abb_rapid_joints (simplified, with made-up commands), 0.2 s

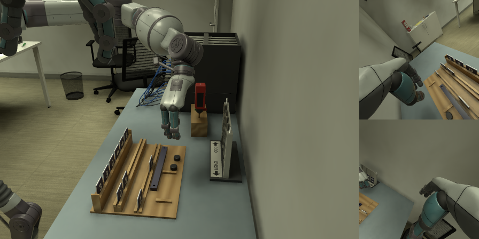R joints 16 124 23 119 102 -58 45, 605 -339 1338, 0 0 -100, 100 0 0, 119, tips 21 -14 152, 30 130 154, 6 130 155. L joints 112 37 -100 89 121 -54 -59, 726 35 988, 4 -2 -100, 14 99 -2, 15, tips 21 -40 153, 30 -75 154, 5 -76 155. Torso joints 489. Base. Camera 808 -720 1433, -7 88 -47, 100 8 0
T_ROB_R: MoveAbsJ [15.8,123.9,23.4,119.1,101.6,-57.9,44.8], v10, fine, tool0;
T_ROB_R: g_MoveTo 119.0;
T_ROB_R: Set_thumb [21.3,-13.6,151.9];
T_ROB_R: Set_index [29.9,129.6,153.6];
T_ROB_R: Set_middle [5.8,130.3,154.5];
T_ROB_L: MoveAbsJ [111.8,37.1,-100.4,89.2,121.3,-54.0,-59.3], v10, fine, tool0;
T_ROB_L: g_MoveTo 14.6;
T_ROB_L: Set_thumb [20.9,-40.5,153.4];
T_ROB_L: Set_index [30.1,-75.2,154.5];
T_ROB_L: Set_middle [5.5,-75.7,154.9];
Set_torso [488.6];
Set_base [0.0,0.0,0.0];

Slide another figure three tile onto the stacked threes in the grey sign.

T_ROB_R: MoveAbsJ [15.7,123.9,23.4,119.1,101.5,-57.8,44.9], v20, fine, tool0;
T_ROB_R: Set_thumb [21.2,-13.5,151.9];
T_ROB_L: MoveAbsJ [110.2,35.7,-99.2,88.2,123.0,-59.1,-67.1], v100, fine, tool0;
T_ROB_L: g_MoveTo 14.7;
T_ROB_L: Set_index [30.0,-75.9,154.6];
T_ROB_L: Set_middle [5.5,-76.4,155.0];
Set_torso [489.6];
Set_base [0.2,0.0,0.0];
